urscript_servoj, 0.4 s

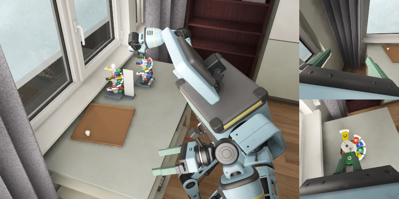R joints 84 118 -69 87 -108 88 104, 142 -826 259, -37 -44 -82, -77 64 0, 17. L joints 86 61 -11 139 -109 79 15, 467 247 474, 84 -42 -33, -52 -78 -34, 110. Torso joints 378. Base. Camera 699 741 1140, -29 -74 -61, -93 37 0
servoj([1.4721, 2.0559, -1.2079, 1.5106, -1.8847, 1.5368, 1.8128]) # right
rq_move(216) # right
servoj([1.5007, 1.0589, -0.1876, 2.4207, -1.9006, 1.3820, 0.2592]) # left
rq_move(0) # left
set_torso([0.378])
set_base([0.000, 0.000, 0.0000])

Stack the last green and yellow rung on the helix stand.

servoj([1.4811, 2.0949, -1.2521, 1.5458, -1.8728, 1.5022, 1.8209]) # right
rq_move(255) # right
